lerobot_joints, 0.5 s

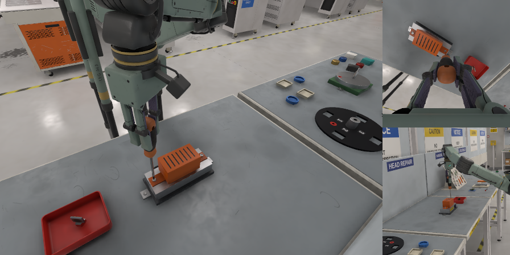R joints -28 117 79 83 64 103 -89, 722 -169 223, 0 0 -100, 48 -87 0, 31. Torso joints 605. Base. Camera 1000 -266 499, -60 44 -67, 56 83 4
{"j1.pos": -27.9, "j2.pos": 117.3, "j3.pos": 79.3, "j4.pos": 82.6, "j5.pos": 63.5, "j6.pos": 102.7, "j7.pos": -89.3, "grip.pos": 26, "t1.pos": 604.5, "forward.pos": 0.0, "left.pos": 0.0, "turn_left.pos": 0.0}

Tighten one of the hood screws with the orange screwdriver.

{"j1.pos": -27.7, "j2.pos": 114.8, "j3.pos": 78.1, "j4.pos": 83.4, "j5.pos": 65.8, "j6.pos": 103.7, "j7.pos": -97.6, "grip.pos": 0, "t1.pos": 605.1, "forward.pos": 0.1, "left.pos": 0.0, "turn_left.pos": 0.0}
